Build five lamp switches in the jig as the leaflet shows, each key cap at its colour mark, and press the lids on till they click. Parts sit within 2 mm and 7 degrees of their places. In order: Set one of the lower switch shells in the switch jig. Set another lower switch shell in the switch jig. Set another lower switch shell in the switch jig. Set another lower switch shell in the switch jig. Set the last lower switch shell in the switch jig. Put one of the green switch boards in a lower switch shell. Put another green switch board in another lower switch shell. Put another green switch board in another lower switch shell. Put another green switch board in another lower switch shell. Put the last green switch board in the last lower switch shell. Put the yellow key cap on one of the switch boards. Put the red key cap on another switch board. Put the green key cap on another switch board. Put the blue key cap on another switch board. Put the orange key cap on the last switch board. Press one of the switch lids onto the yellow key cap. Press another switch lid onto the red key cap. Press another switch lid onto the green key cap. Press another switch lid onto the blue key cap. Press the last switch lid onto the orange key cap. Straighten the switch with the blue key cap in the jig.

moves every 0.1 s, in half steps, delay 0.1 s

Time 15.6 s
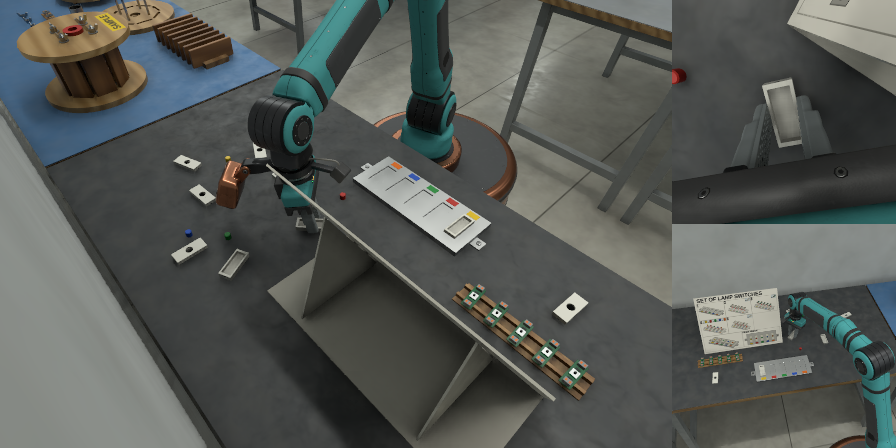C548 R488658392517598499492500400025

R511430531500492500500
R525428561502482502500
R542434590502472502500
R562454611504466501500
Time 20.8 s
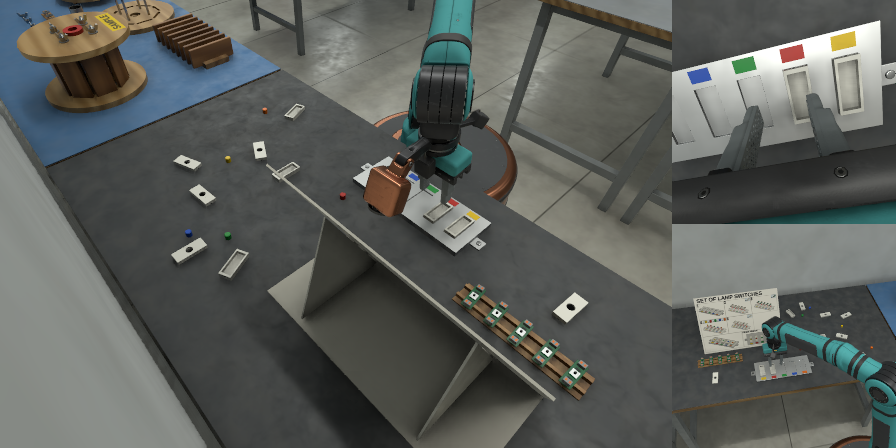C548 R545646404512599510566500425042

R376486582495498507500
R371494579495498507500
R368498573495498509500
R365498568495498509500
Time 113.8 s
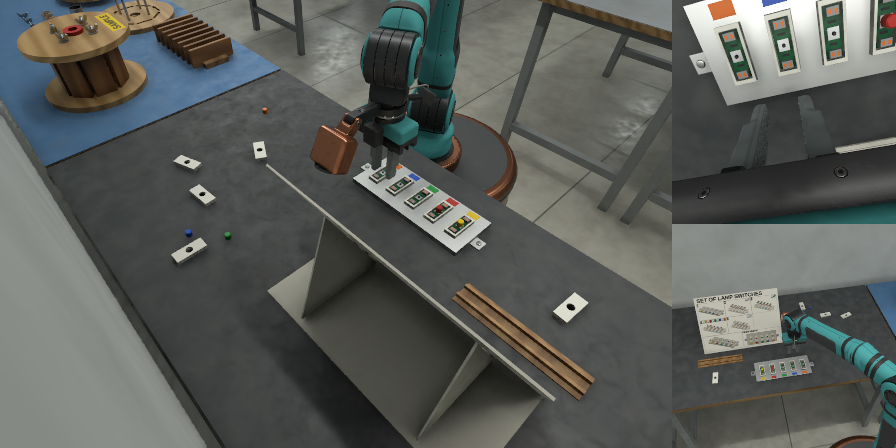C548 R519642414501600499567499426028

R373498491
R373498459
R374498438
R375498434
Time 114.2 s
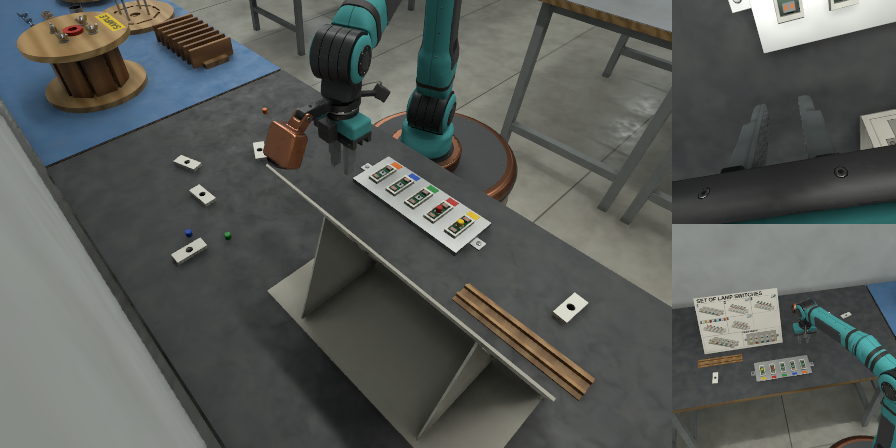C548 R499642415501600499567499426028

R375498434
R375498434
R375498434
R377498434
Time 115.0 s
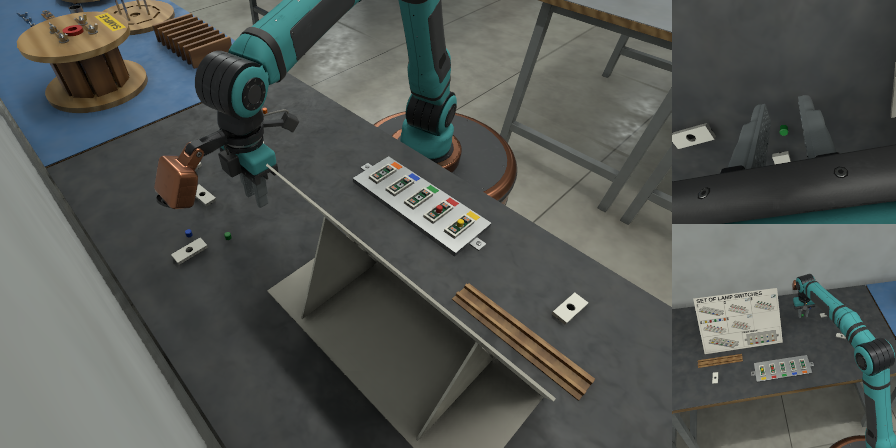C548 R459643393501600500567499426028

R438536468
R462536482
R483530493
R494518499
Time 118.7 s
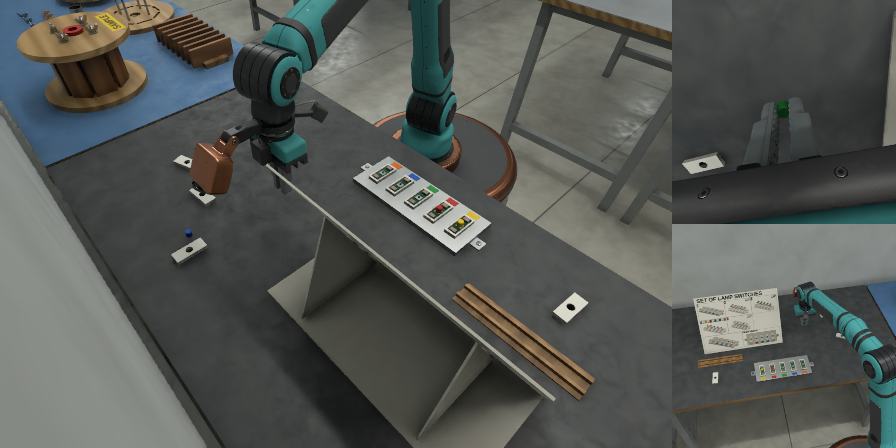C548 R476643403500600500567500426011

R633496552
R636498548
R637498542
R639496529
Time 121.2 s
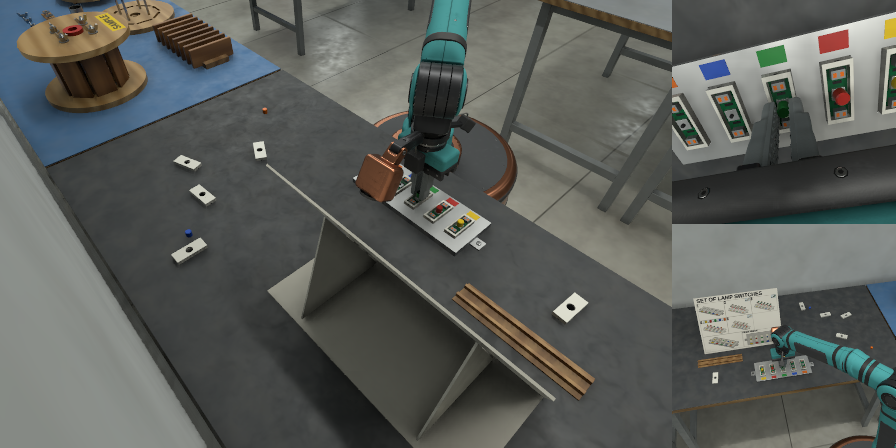C548 R541654409500600500567500426011

R500504502
hold
hold
R500500502500502500513
hold
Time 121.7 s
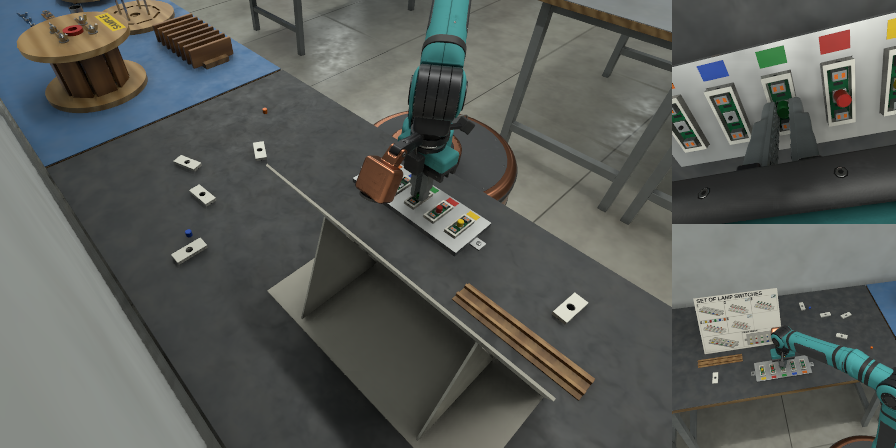C548 R541655409500600500567500426011

hold
hold
R500490502
R500478502
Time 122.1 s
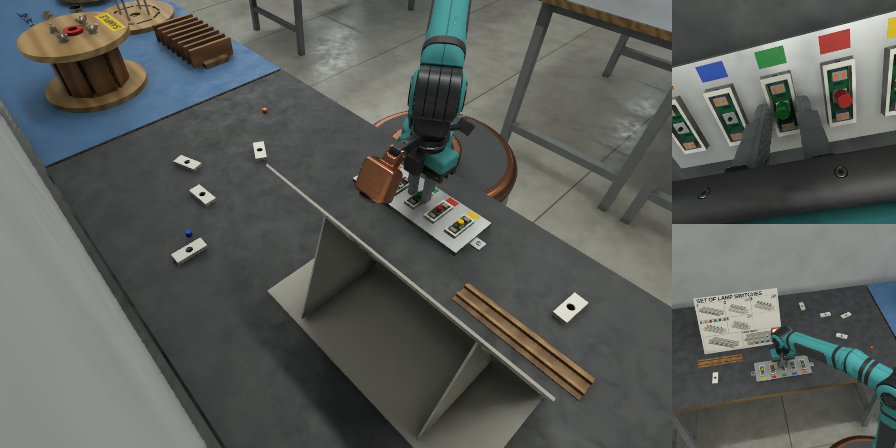C548 R541655409500600500566500425024

R493460505
R482438511500504500500
R454432516500512500504
R418438518500522500500
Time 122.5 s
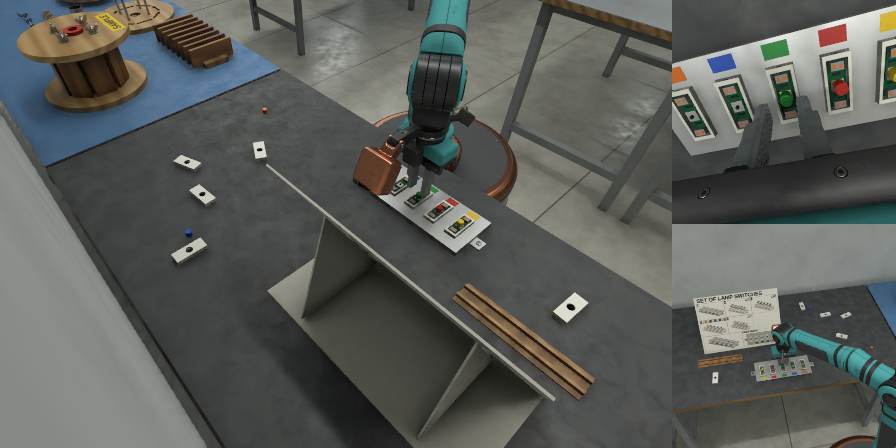C548 R539649409500600500566500424024

R387454515500530500500
R367472506500534500500
R360486500500536502500
R358496490500536502500
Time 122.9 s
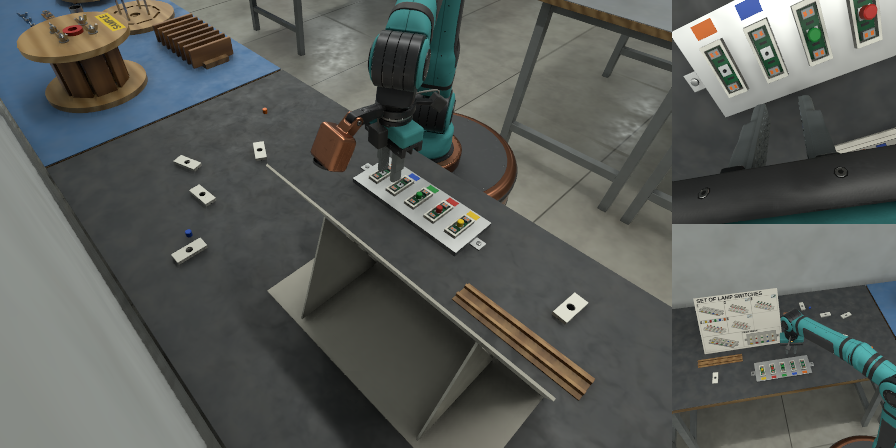C548 R522642411501600500552499415028

R357498484500536502500
R359498480500536502500
R358498476500536502500
R359498471500536502500
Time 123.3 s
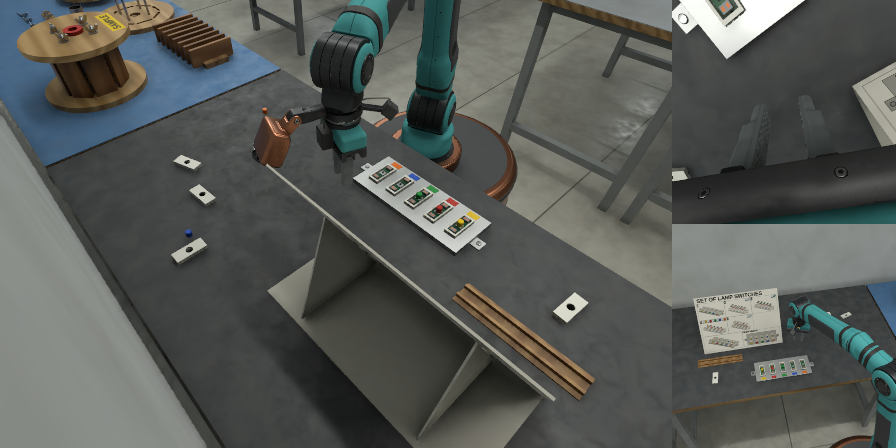C548 R499642408500600500534500406028

R359498469500536502500
R360498467500536500500
R360498467500536500500
R362498465500536500500
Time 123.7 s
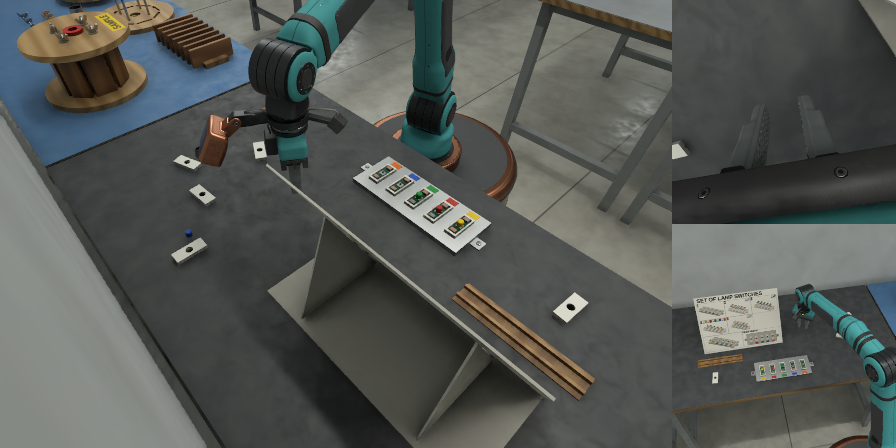C548 R474642402501600500512500401028

R362498463500536502500
R364498462500536502500
R362500463500536502500
R363502460498536502500
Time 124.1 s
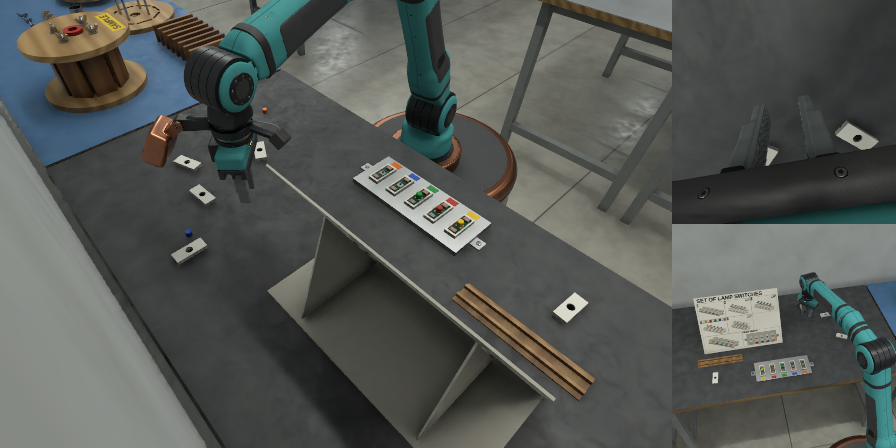C548 R454642396500600500494500400028

R370508461498534502500
R382518465500532500500
R404528474500526500500
R432538481500518500500
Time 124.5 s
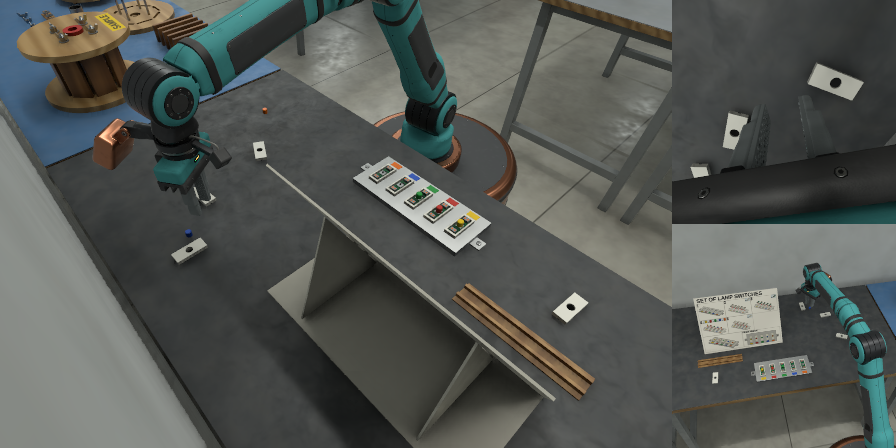C548 R433644390500600500475500403028

R460538489
R481530495498506502500
R494520499
hold
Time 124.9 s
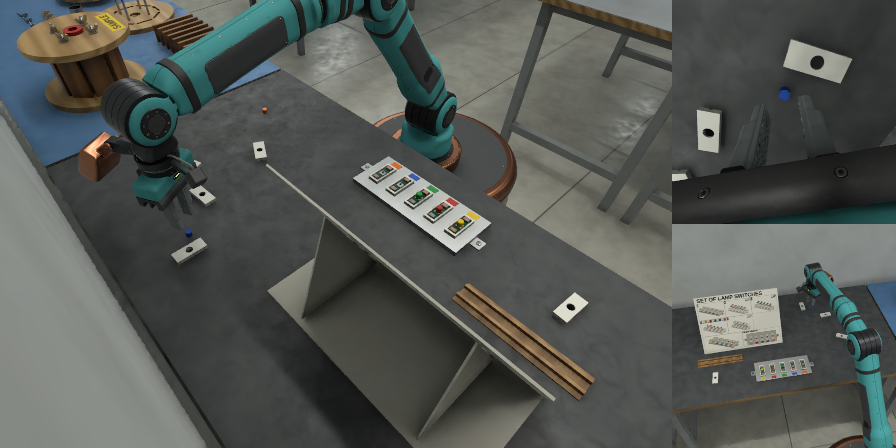C548 R426650387500600500469500405028

R500502502500500500500
hold
hold
hold
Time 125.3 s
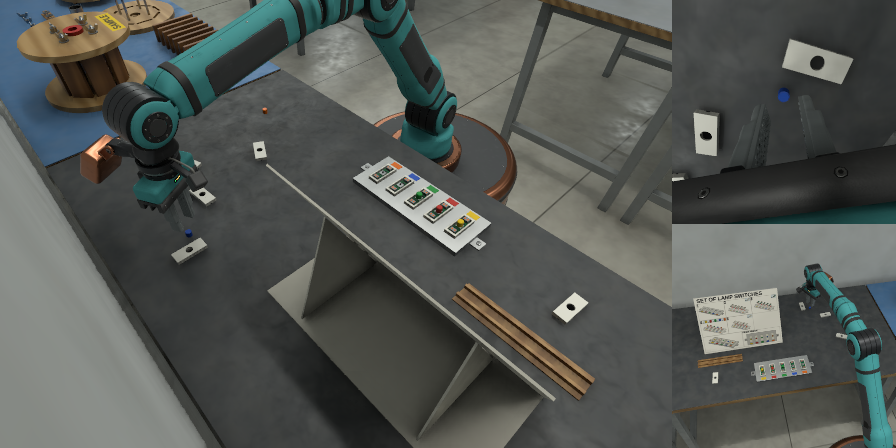C548 R426651387500600500468500405028

R500506502
R500516502500498500500
R500526502
R500530502
R502530502
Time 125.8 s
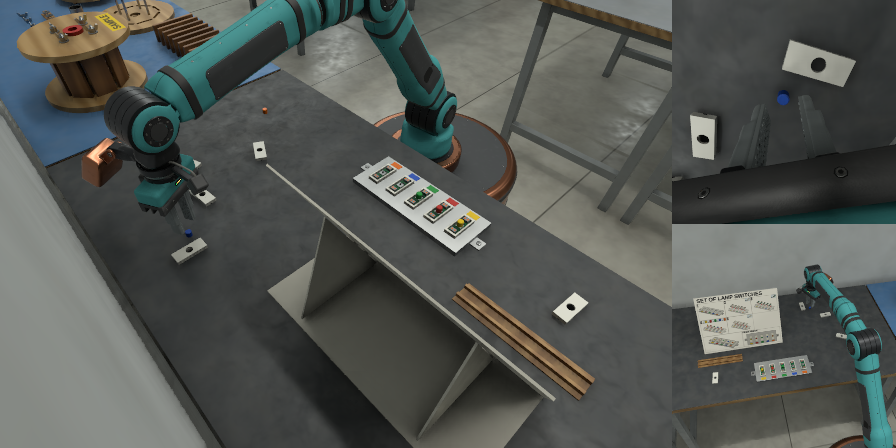C548 R426653387500600500469500405028

R500526502
R500518502
R501510504
hold
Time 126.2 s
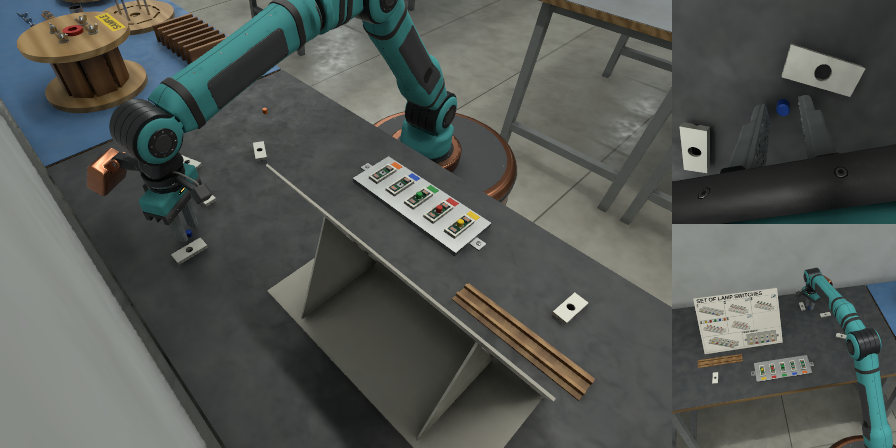C548 R426658387500600500469500405028

hold
hold
R500498502500500500480
hold
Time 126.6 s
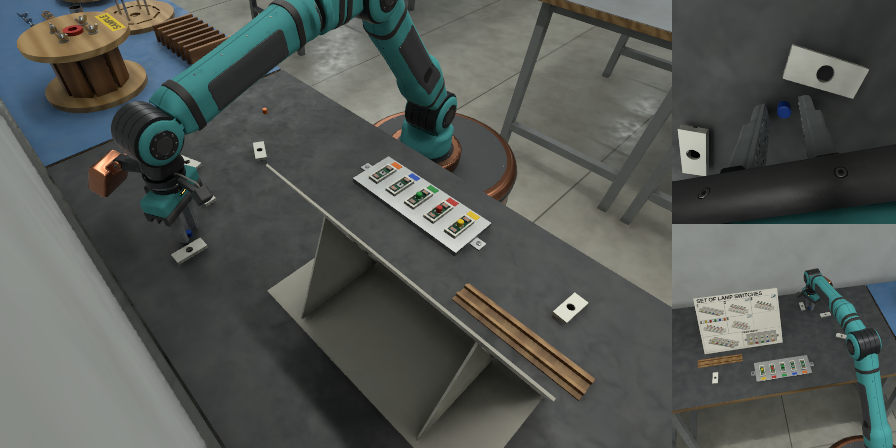C548 R426659387500600500469500405028

hold
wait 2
R500496502498500500497
hold
hold
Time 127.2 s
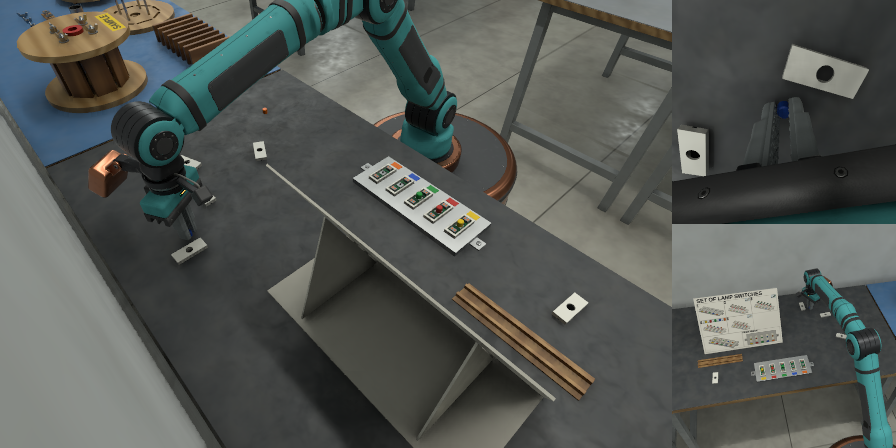C548 R426659387500600500469500405011

hold
R500484502
R503468504500498500500
R513442506500496500500
R528424509500492500500
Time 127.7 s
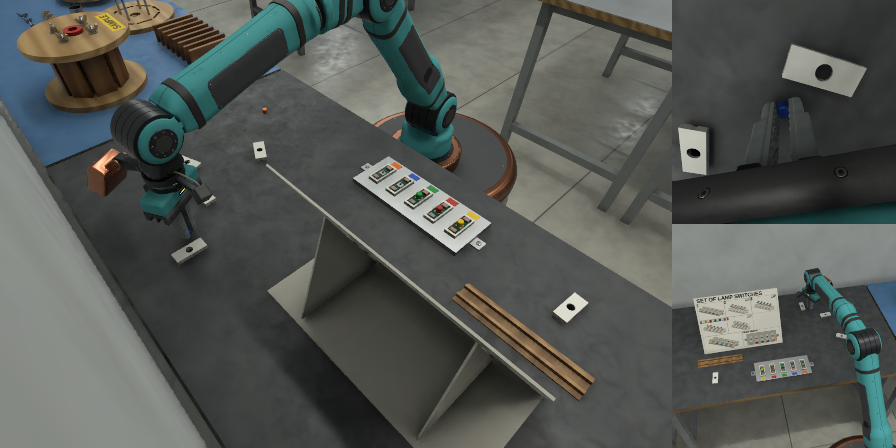C548 R426657387500600500470500405011

R562420520500484500500
R594426531500474500500
R624446540500466500500
R637464544500462500500
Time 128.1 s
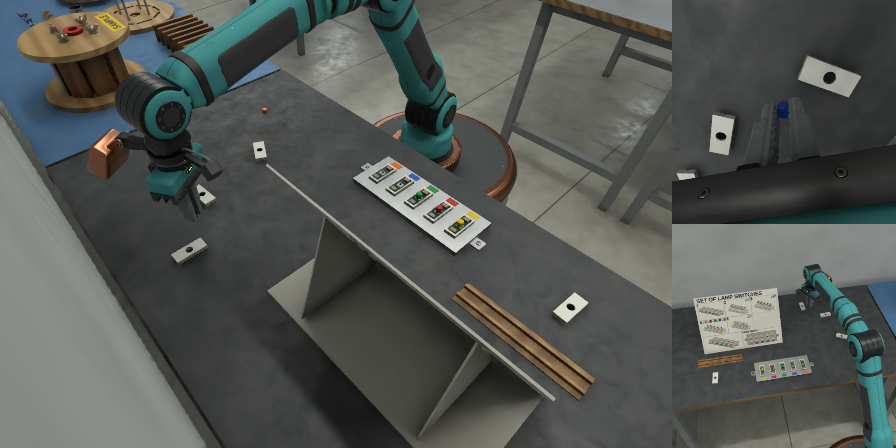C548 R434646389500600500477500403011

R643482543500460500500
R644492544500460500500
R646496544500460500500
R646496544500460500500
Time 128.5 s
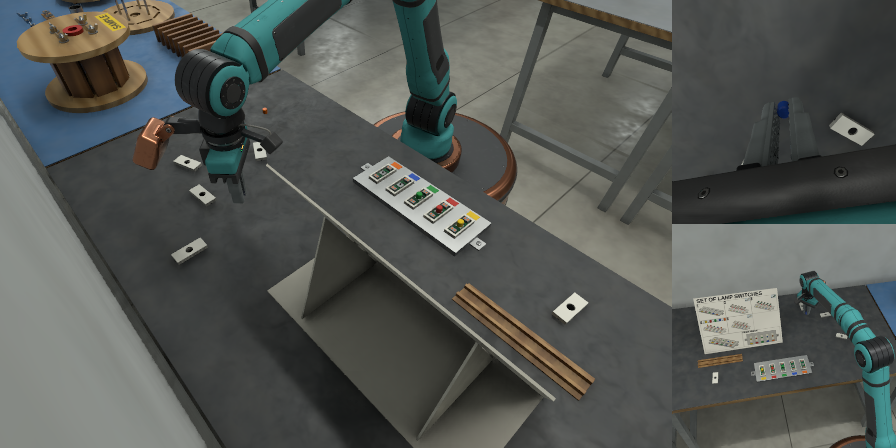C548 R459642397499600500501500400011

R646496544500460498500
R646496544500460498500
R646496546500460498500
R646496544500460500500
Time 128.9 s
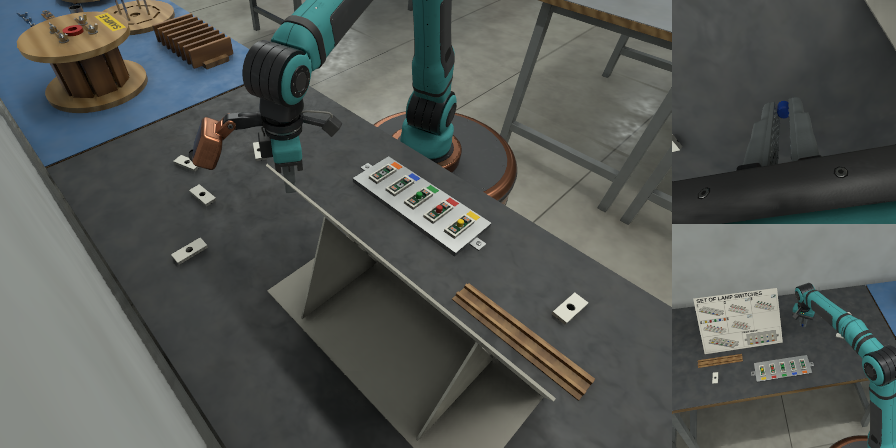C548 R479642403500600500521500402011

R646498544500460500500
R646498544500460500500
R646500544500460498500
R644500544500460498500
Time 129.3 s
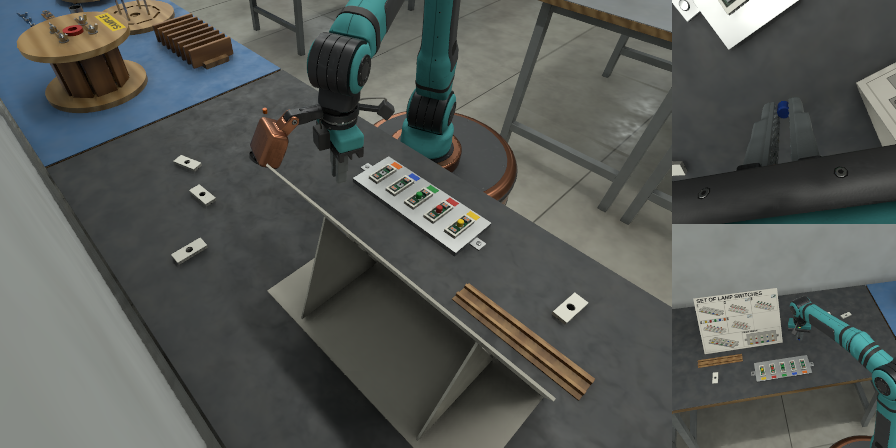C548 R503642410499600500542500409011

R633510540500462498500
R618520537500466498500
R588532528500476498500
R558540519500484498500
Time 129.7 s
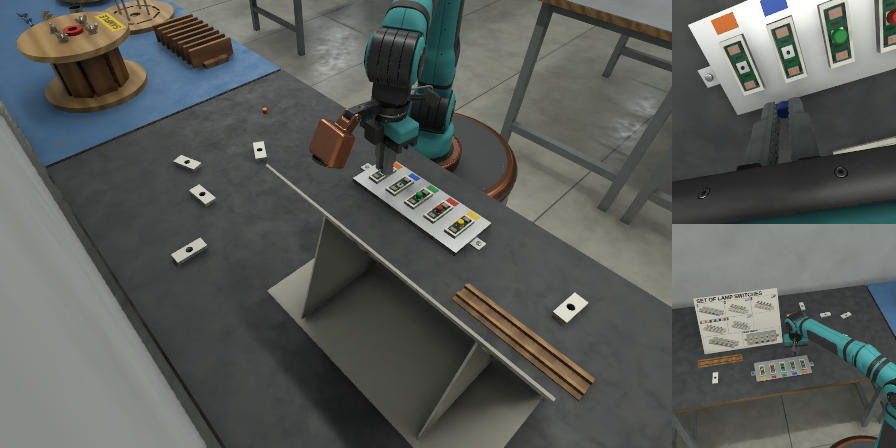C548 R525644416499600500561500421011

R530538509
R513530506
R505516503500500500500
hold
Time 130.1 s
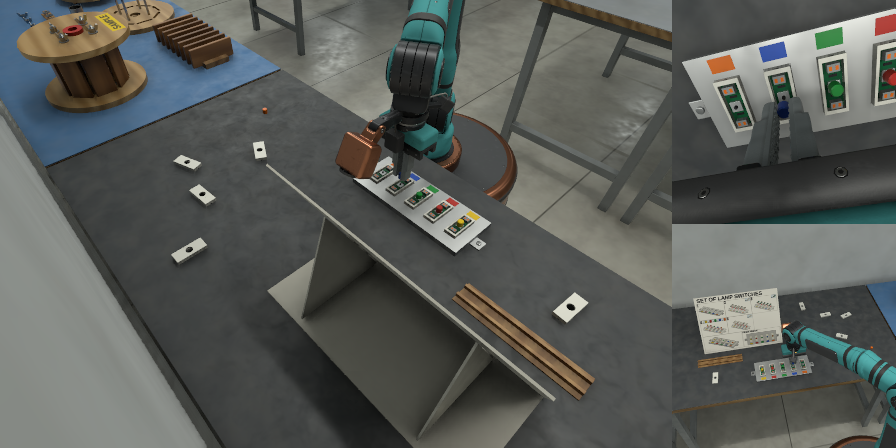C548 R532650418500600500567500425011

hold
hold
R498504502
R498508502
R498512502
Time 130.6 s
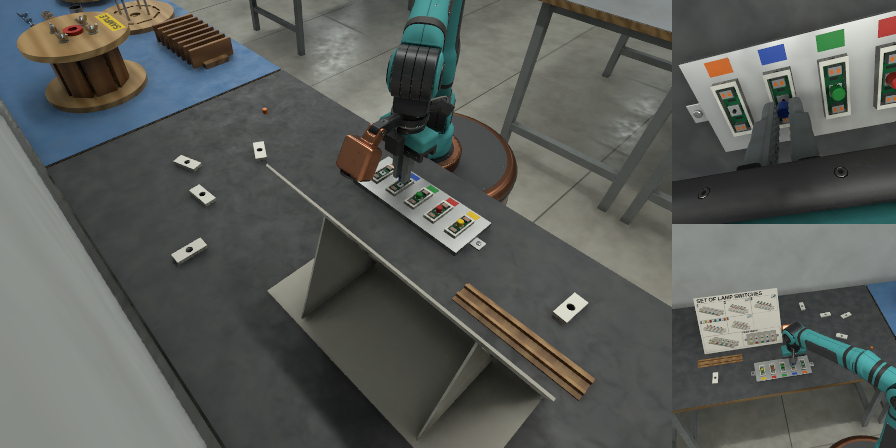C548 R532651418500600500566500425011

R500512502
R500510502
R500508502
R500506502
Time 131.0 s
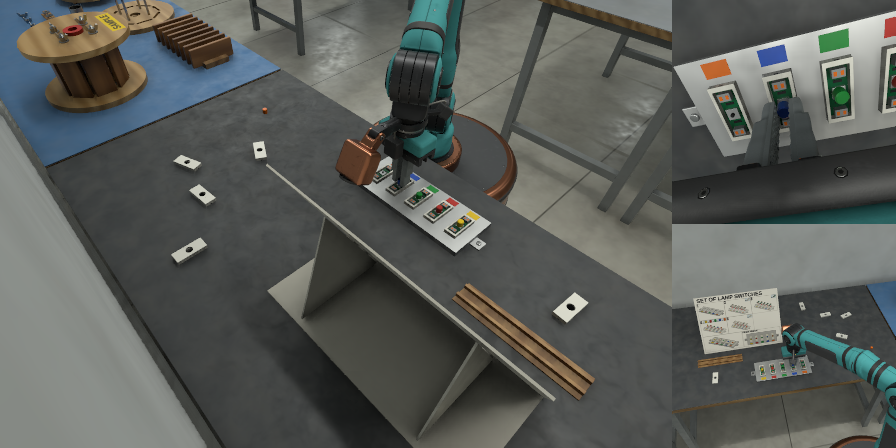C548 R532654418500600500566500425011

R500504502
hold
hold
R500500502500500500513
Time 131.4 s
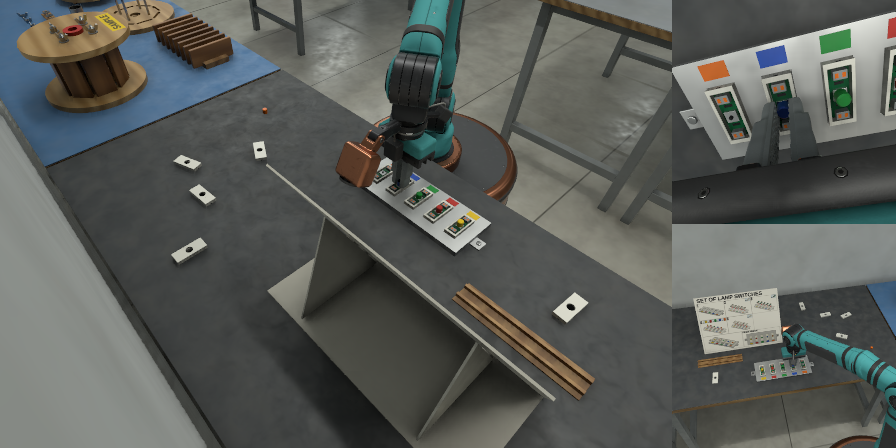C548 R532655418500600500566500425011

hold
hold
hold
R500490502
R500478502
